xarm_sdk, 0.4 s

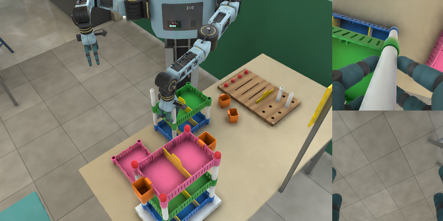R 232 -451 324, 0 0 -100, 98 22 0, 112, tips 19 -66 131, 19 66 131, -19 66 131, -19 -66 131. L 541 -67 201, -7 3 -100, 83 -55 -8, 14, tips 18 15 130, 19 -15 130, -19 -6 127, -19 6 127. Base. Camera 1372 -21 1144, -67 -5 -74, -2 100 -5
right.set_servo_cartesian([232.2, -450.8, 323.9, 179.9, -0.1, 102.5])
right.set_gripper_position(850)
right.move_thumb(18.6, -65.9, 131.1)
right.move_index(18.6, 65.7, 131.2)
right.move_middle(-18.6, 65.7, 131.2)
right.move_ring(-18.6, -65.7, 131.2)
left.set_servo_cartesian([541.5, -66.9, 200.8, -175.4, 0.6, 56.3])
left.set_gripper_position(108)
left.move_thumb(18.2, 15.4, 130.5)
left.move_index(18.6, -14.9, 130.5)
left.move_middle(-18.6, -6.2, 127.5)
left.move_ring(-18.6, 5.9, 127.5)
base.move(0.0, 0.0, 0.0)

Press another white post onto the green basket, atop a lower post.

right.set_servo_cartesian([232.5, -450.8, 324.0, 179.9, 0.0, 102.5])
left.set_servo_cartesian([540.5, -66.7, 195.1, -175.3, 0.9, 56.4])
left.set_gripper_position(1)
left.move_thumb(18.2, 5.9, 127.2)
left.move_index(18.6, 1.4, 123.8)
left.move_middle(-18.6, 0.3, 124.2)
left.move_ring(-18.6, -1.0, 124.4)
